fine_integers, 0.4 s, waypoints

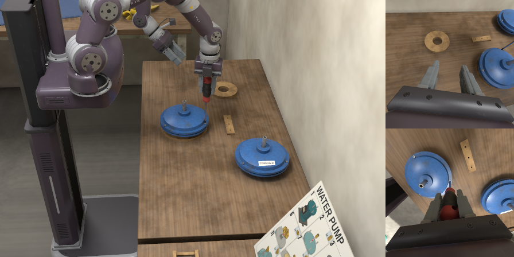R 450 -37 199, -1 0 -100, 97 -26 -1, 33. L 368 250 170, 68 -24 -69, -34 -94 0, 48. Base. Camera 261 -1403 1080, 8 79 -61, 100 -9 2
45029,-3687,19909,-24853,-19127,203,3302,36843,24961,16968,27325,-4859,11632,4775,0,0,0

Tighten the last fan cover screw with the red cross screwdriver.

45318,-3921,19669,-29708,-10289,152,2357,36851,24941,16966,27330,-4860,11624,4775,7,1,0
